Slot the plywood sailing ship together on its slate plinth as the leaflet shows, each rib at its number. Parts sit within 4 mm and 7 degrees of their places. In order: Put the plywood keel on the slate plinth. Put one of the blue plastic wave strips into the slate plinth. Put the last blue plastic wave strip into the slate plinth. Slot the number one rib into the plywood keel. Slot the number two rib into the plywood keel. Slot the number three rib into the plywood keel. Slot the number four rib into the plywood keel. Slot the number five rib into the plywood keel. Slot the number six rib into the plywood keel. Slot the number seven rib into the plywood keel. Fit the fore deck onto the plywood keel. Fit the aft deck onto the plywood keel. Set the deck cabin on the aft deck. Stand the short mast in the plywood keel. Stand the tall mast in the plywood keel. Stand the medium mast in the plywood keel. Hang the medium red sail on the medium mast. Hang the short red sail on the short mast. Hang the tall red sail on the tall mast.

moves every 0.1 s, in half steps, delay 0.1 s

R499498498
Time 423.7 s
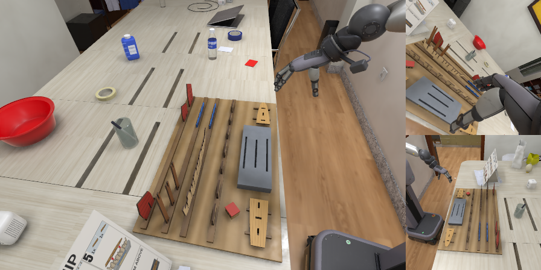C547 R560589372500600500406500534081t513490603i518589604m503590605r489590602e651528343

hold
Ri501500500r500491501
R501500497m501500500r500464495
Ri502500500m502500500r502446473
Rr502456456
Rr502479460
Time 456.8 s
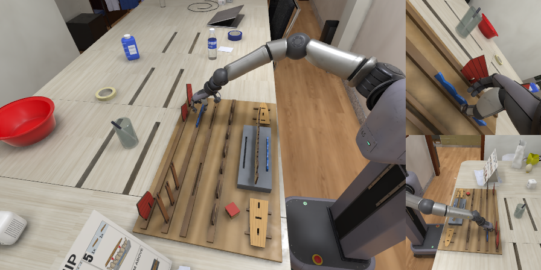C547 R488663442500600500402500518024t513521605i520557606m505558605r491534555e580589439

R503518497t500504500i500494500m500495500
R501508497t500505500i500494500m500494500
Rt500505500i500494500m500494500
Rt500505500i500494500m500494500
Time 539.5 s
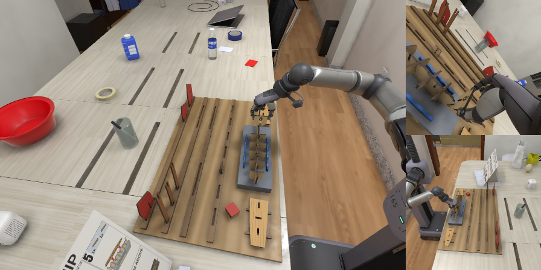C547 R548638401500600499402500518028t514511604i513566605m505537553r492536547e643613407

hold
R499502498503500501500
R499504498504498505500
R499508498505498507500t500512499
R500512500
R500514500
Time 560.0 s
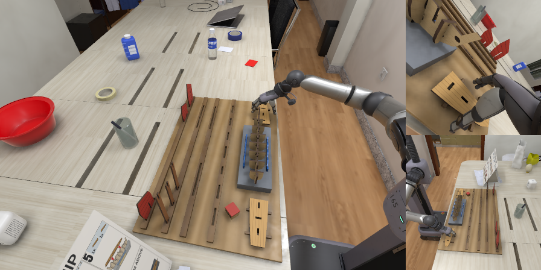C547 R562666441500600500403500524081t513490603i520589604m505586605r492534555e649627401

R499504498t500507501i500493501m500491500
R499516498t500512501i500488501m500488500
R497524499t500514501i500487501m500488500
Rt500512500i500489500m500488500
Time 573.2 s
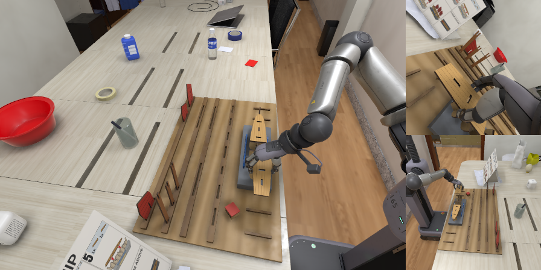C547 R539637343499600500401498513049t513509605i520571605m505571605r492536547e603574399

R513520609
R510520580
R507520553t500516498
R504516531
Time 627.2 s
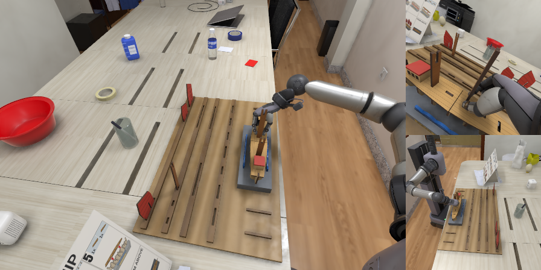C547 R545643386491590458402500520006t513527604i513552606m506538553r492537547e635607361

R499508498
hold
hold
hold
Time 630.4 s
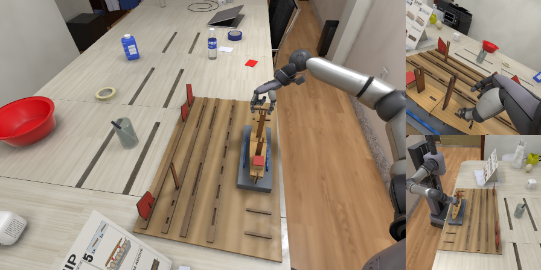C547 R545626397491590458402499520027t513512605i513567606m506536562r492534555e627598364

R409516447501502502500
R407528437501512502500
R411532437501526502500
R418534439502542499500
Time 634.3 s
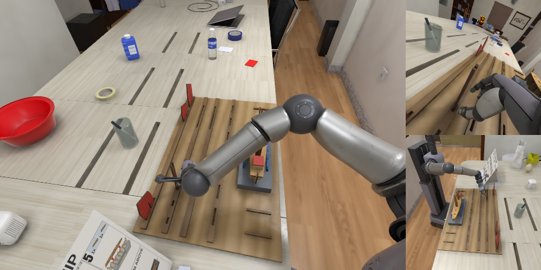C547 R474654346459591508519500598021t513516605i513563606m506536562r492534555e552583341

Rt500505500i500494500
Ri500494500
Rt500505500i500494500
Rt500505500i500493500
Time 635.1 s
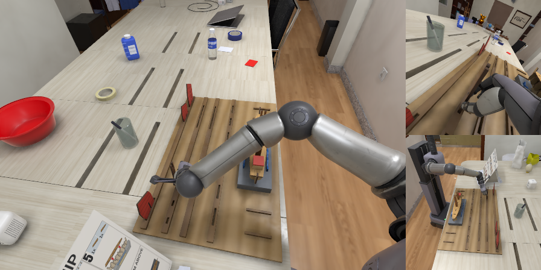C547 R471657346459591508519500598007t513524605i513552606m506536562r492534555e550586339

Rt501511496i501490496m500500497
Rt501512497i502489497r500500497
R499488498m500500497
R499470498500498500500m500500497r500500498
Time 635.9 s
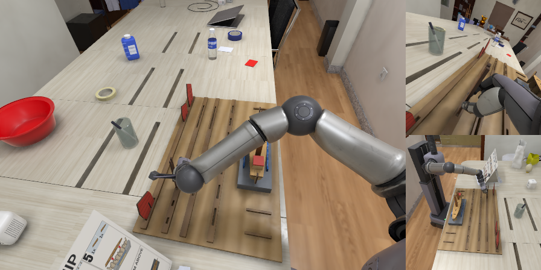C547 R471649346458590507516500599006t513525605i513551606m506536557r492534551e552582340

R550420538500458500500
R573438556500450500500
R594458574500444500500m500501499r500501498e654490590
R608474583500438500500e676516589
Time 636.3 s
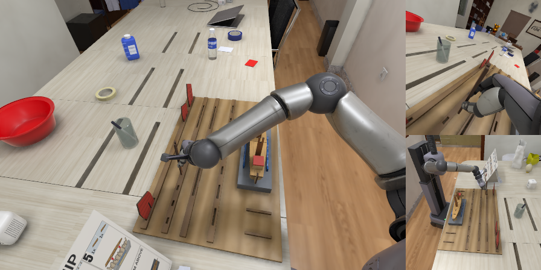C547 R478636352458591498495500600006t513525605i513551606m506536554r492534549e567573350

R617484588500434500500e688540578
R619490589500432500500e690562560
R621492588500432500500m500501499r500501500
R619492589500432500500
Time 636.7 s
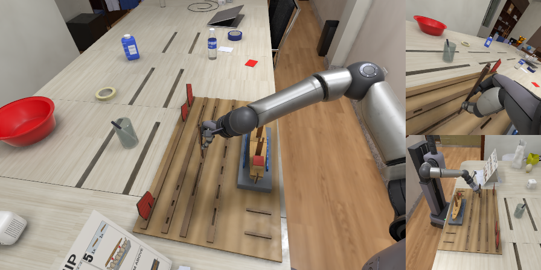C547 R496632366461591483460501592006t513525605i513551606m506537553r492535547e596577363

R618492592501430502500
R618492592503430501500
R618492592503430501500
R618492592503430501500
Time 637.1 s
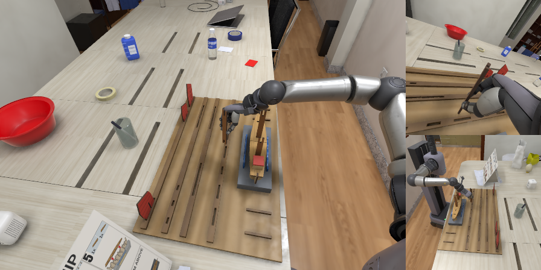C547 R516631381471590469429501570007t513525605i513551606m506538553r492536547e620591366

R615490589501430502500
R613490585501432502500
R603490576501442502500
R588492565502458504500
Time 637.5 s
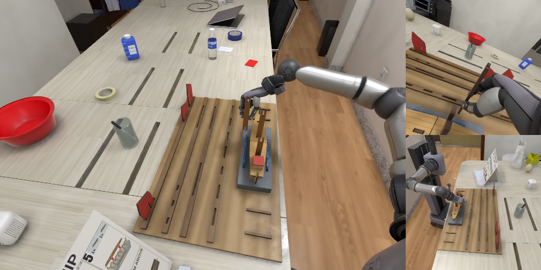C547 R535630396484591461408501539007t513525605i513551606m506538553r492536547e626597365

R568496548501472502500
R545504531
R527508517502492499500
R512506508
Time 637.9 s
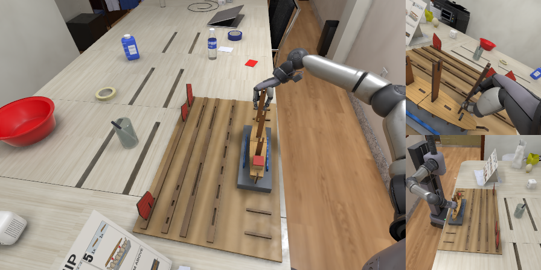C547 R548630405491590458402500521007t513525605i513551606m506538553r492536547e623595365

hold
hold
hold
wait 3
R498500496
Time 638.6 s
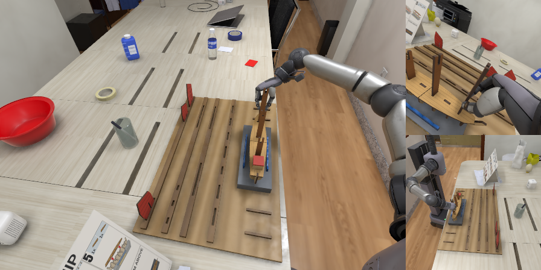C547 R549631407492591459402500519007t513525605i513551606m506538553r492536547e623595365

hold
hold
R499498498
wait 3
R498496501499502503500
R497494503
R496496502499502503500
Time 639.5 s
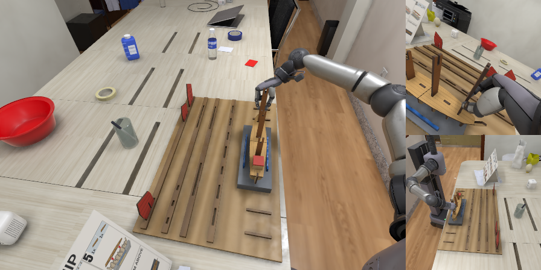C547 R549631407491590458402499520007t513525605i513551606m506538553r492536547e623595365

R498500501
R499504498
R499506498
R499508498
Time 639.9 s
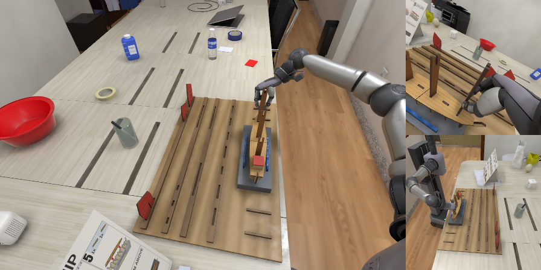C547 R549631407490590458402499520007t513525605i513551606m506538553r492536547e623595365

R499508498
R499506498
R499504498
hold
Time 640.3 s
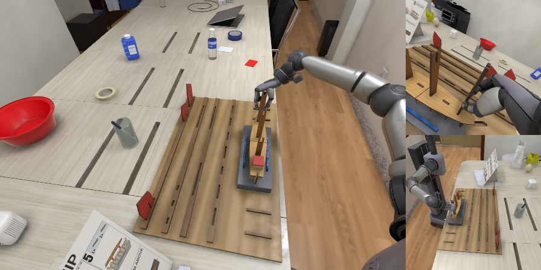C547 R549633407490590458402499520007t513525605i513551606m506538553r492536547e623595365

R499502498
R499504498
R501508497
R501508497
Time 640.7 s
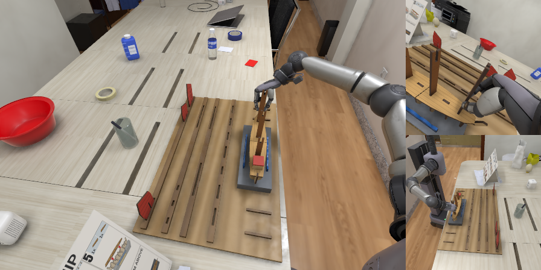C547 R549633407490590458402498520007t513525605i513551606m506538553r492536547e622596365

hold
hold
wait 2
R499500498
R498504496
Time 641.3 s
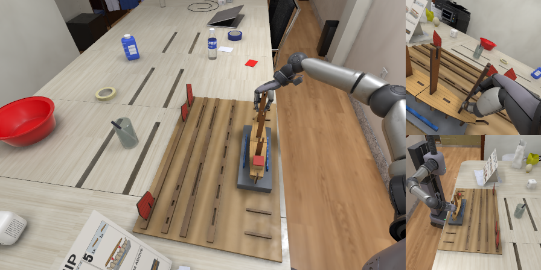C547 R549634407490590458402498520007t513525605i513551606m506538553r492536547e623596365

R498510496
R498512496499500498500
R499514498
R497512499
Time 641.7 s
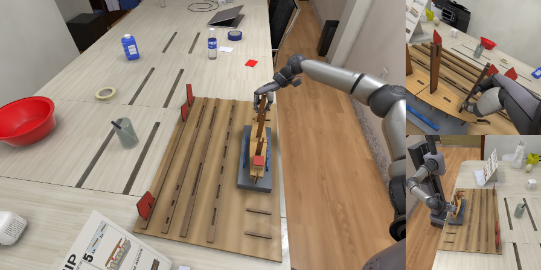C547 R549636407490590458402499520007t513525605i513551606m506538553r492536547e623596365

R499514498
R499514498
R501514497
R501514497
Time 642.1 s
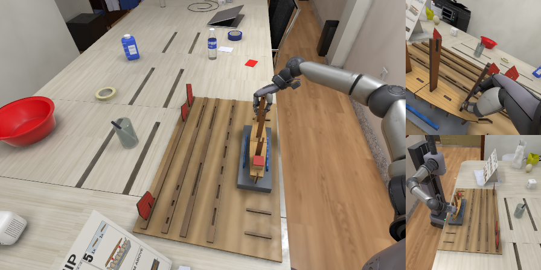C547 R549639407491590458402499520007t513525605i513551606m506538553r492536547e622596366

R499512498
R499514498
R499514498
R499514498
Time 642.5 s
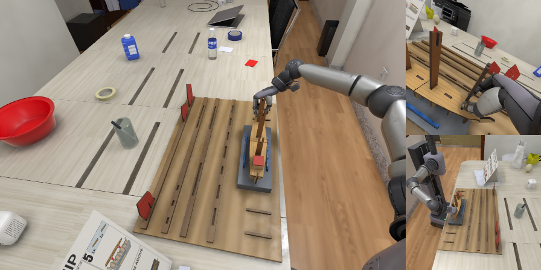C547 R549641407491590458402499520007t513525605i513551606m506538553r492536547e622596366

R499512498
R501512497
R501510497
R501508497
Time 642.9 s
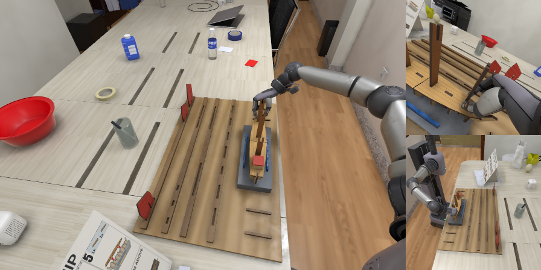C547 R549644407491590458402499520007t513525605i513551606m506538553r492536547e622597366

R499506498
R499502498
hold
hold
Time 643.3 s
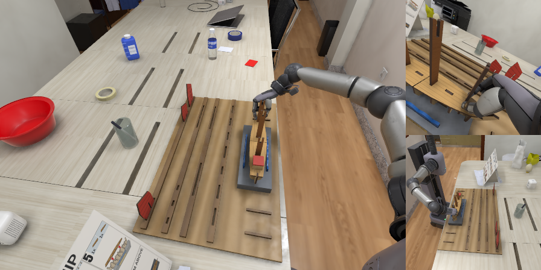C547 R549645407491590458402499520007t513525605i513551606m506538553r492536547e622597366

Rt501508498i501493498
Rt500502499i500498499
Rt500499500i500501500
Rt500498500i500502500
Rt500497500i500503500
Rt500496500i500505500
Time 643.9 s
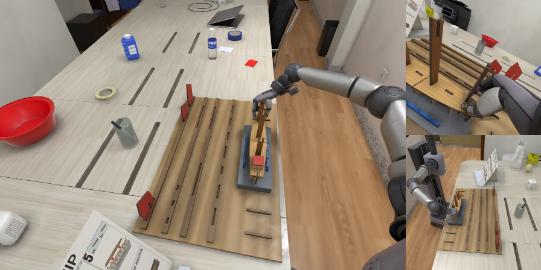C547 R549645407491590458402499520009t513524605i513553606m506538553r492536547e621597366

Rt500492500i500510500m500501503r500499504
Rt500494500i500508500m500498506r500498505
Rm499499505r500498506
Rt500499500m499500505r500499504
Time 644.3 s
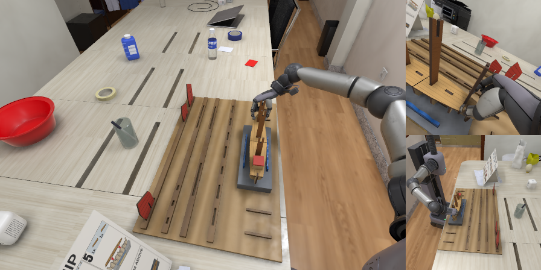C547 R549645407491590458402499520020t513517605i513561606m506538555r492535550e622597366

Rm500500504r500500503
Rm500499504
R499496498m500500501
R499484498m500500501r500500501
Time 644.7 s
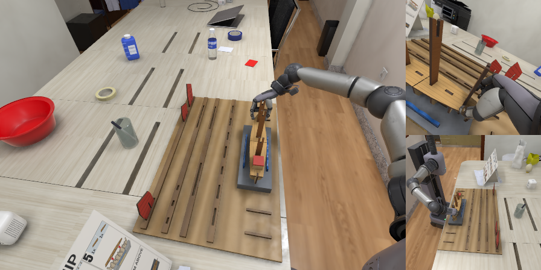C547 R549645407491590458402499520021t513516605i513563606m505537561r492534555e622597366

R499468498m500500501
R501442497
R501418497
R500396496
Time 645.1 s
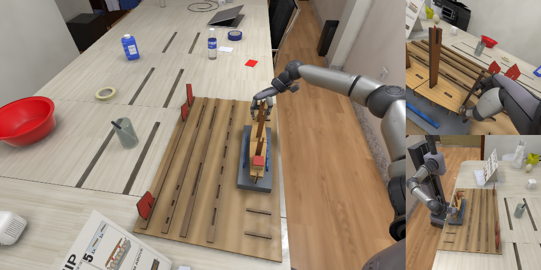C547 R549641408491590458402499520021t513516605i513563606m505537562r492534555e622596366

R498388496
R498396496
R499414498
R501446497
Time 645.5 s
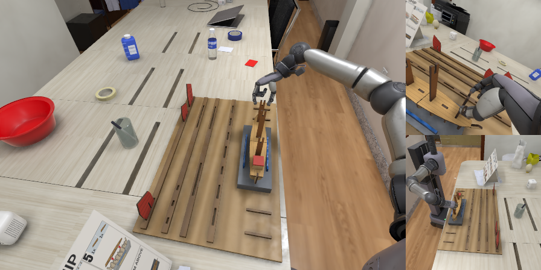C547 R549624407490590458402499521021t513516605i513563606m505537562r492534555e621593365

R501472497
hold
hold
hold
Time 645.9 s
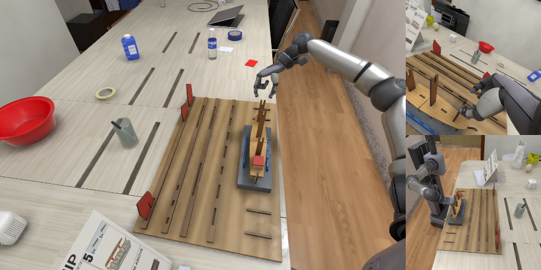C547 R549617407491590458402499520021t513516605i513563606m505537562r492534555e621591365

hold
Rt500499500i500501500m500500501
Rt500493501i501509501m499501511
Rt500483501i503518501m499512530
Rt500477499i505521499m498538540
Rt500480497i503516497m500547530
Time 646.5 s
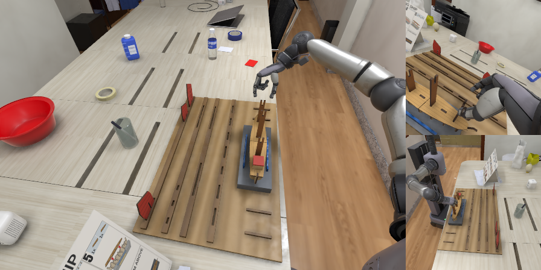C547 R549617407491590458402499520033t512509606i514572607m504537575r492534555e621591365

Ri504509497m501537514
Ri503506498m502523501
Rm501511500
Rt500499500
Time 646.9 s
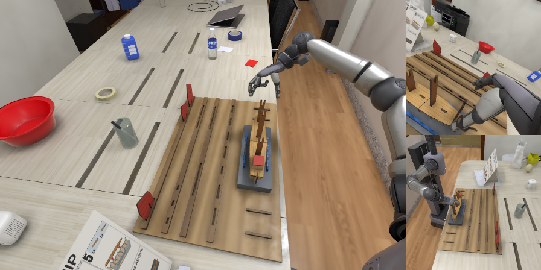C547 R549617407491590458402499520081t512490603i519585606m505584606r492534555e621591365

Rm500502500
Rt500504501i501500500m500499500
R489500489t500516502i500492500m500490500
R473502477t500517501i500490500m500488500
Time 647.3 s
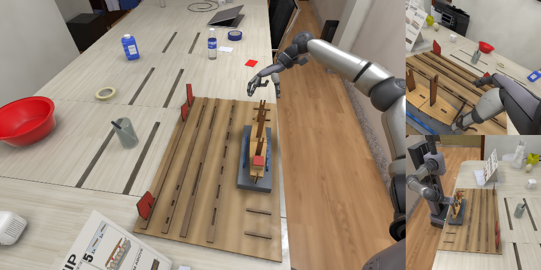C547 R549617407491590458402499520081t512491604i520585606m505589605r492534555e621591365

R450508458504500498500t500513500m500489500
R430510440506498500500t500511500i500492499m500489500
R410514425510498498500i500490500m500488500
R393516410512500497500i500501500m500499500e481488501
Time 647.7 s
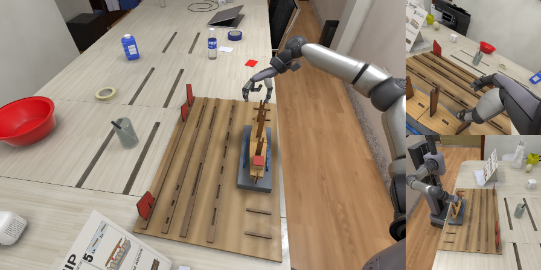C547 R540619401491591460402500520052t512509604i520573605m505574606r492534555e621590365

R383518401516500498500t501509499i500499500m500500499r500500499e470478502
R377520397516500498500t500502500i500496500m500496500r499500500e451470503
R376520396516500498500t500502500i500496500m500495500r500500499e439460499
R376520394516500498500t500497500i501500500m500499500r500500501e425454497
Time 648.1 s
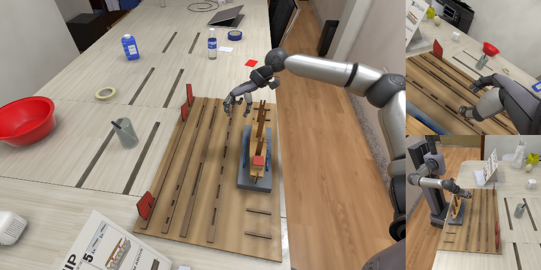C547 R522622386493594467402500520041t513515604i520568606m505569605r491534555e616587366

R376520394516498498500t500498500i500498500m500497500
R376520396516498498500
R376522396516498498500m500497500
R376522396518500497500
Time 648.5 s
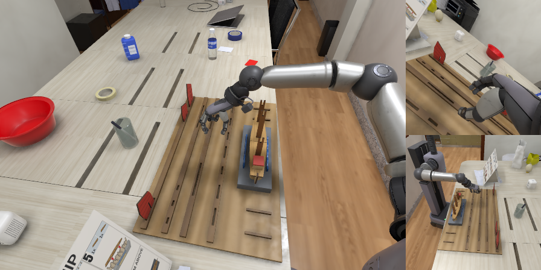C547 R501625369496597476402500519040t513513604i520566606m505566605r492534556e602579364

R376520396519500499500e373458449
R376520394519500499500e371468439
R376520394517500499500
R376520394516500498500
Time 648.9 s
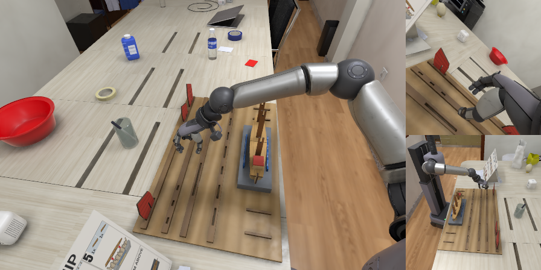C547 R481629353498599487402500519040t513513604i520566606m505566605r492534556e581571357

R378520395516498498500
R378520395516498498500
R388522404514498498500
R401526413513500499500
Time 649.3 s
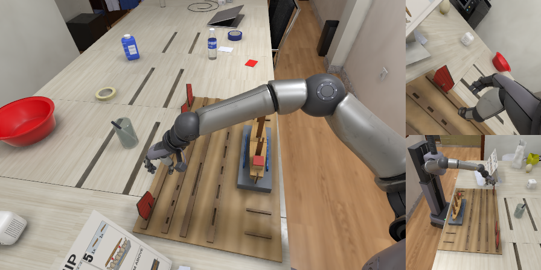C547 R461633337500600495402501518040t513513604i520566606m505566605r492534556e560571342

R425530434
R450534454
R473528472
hold
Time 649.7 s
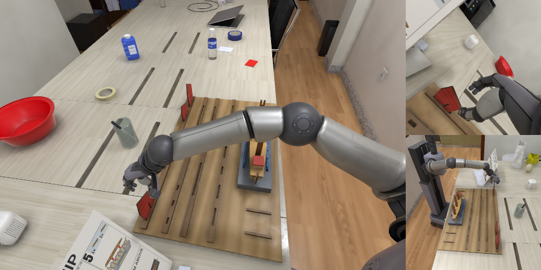C547 R449638326501600500402501519040t513513604i520566606m505566605r492534556e546578329

hold
hold
hold
hold
hold
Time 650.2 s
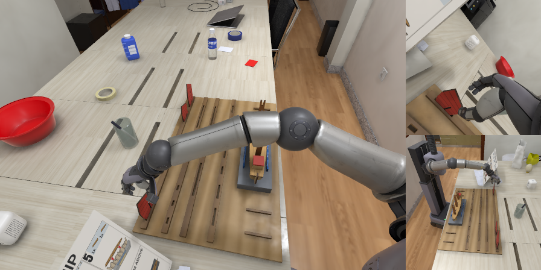C547 R448640325500600500402500519040t513513604i520566606m505566605r492534556e544580327

R503498501
hold
hold
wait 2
R502512499t500505500i500494500m500495500
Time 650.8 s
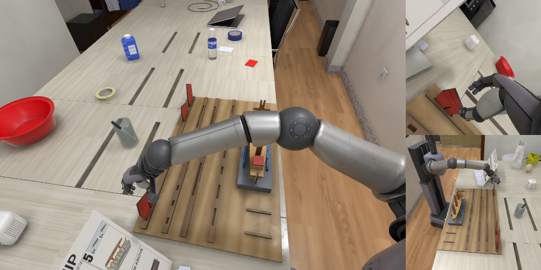C547 R448640326500600500402500519040t513513604i520566606m505566605r492534556e545580327

R502526499
R502544499i500494500m500495500e496524506
R502552499501500502500t500504500i500494500m500495500
R502548499t500504500i500494500m500495500
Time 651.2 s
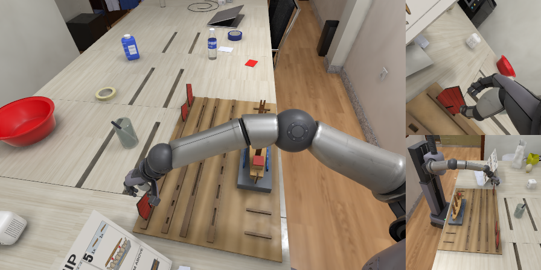C547 R448644326500600500402500519030t513518604i520559606m505560605r492534556e544582327

R502538499t500504500i500493500m500495500
R501524497t500504500i500493500m500495500
Rt500505500i500493500m500495500
Ri500493500m500495500
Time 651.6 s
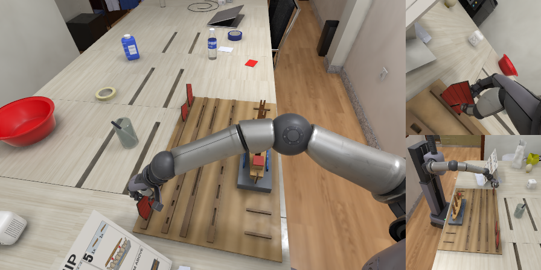C547 R448651326500600500402500519018t513522605i520551606m505554605r492534556e543585328

Rt500505500i500493500m500495500
Rt500505500i500493499m500495500
Rt500505500m500495500
Rt500505500m500495500
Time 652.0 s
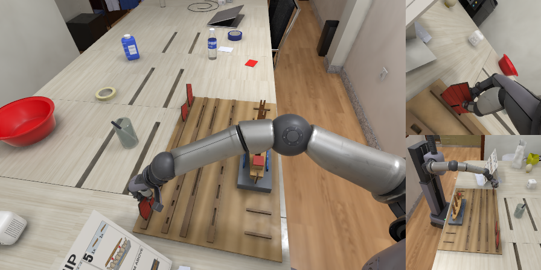C547 R448651326499600500402499519006t513527605i520543606m505548606r492534556e543585328

Rt500501500m500495500
Rt500505499i499497499m500499499r500500499
Rt501510497i498494498m500498498r500500498
Rt501515495i498492497m500496497r500500497
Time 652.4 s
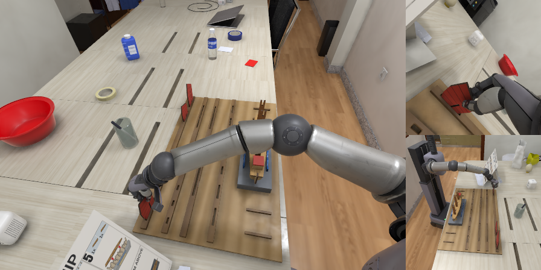C547 R448651326499600500402499519002t513529605i520543606m505544605r492534556e543585328

Ri498491496m500495497
R502488499t501514495i497490496m499494497r500500498
R502472499r500500498
R502446499m499495498r500500498
